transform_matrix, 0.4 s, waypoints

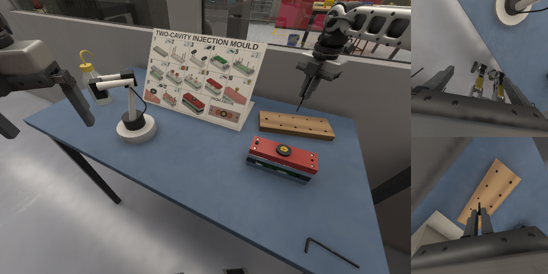R 580 -372 968, 1 0 -100, -86 -51 0, 9. L 350 250 1070, 0 0 -100, 20 -98 0, 110. Base. Camera 121 -5 1253, 70 -5 -71, -6 -100 0
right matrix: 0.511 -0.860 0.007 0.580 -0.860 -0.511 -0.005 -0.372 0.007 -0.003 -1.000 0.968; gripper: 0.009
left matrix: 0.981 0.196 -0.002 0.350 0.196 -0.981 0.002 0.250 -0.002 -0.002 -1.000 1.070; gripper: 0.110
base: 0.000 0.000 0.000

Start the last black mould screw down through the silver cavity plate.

right matrix: 0.830 -0.557 -0.001 0.448 -0.557 -0.830 -0.005 -0.330 0.002 0.004 -1.000 1.014; gripper: 0.000
left matrix: 0.981 0.196 -0.001 0.349 0.196 -0.981 0.002 0.250 -0.001 -0.002 -1.000 1.071
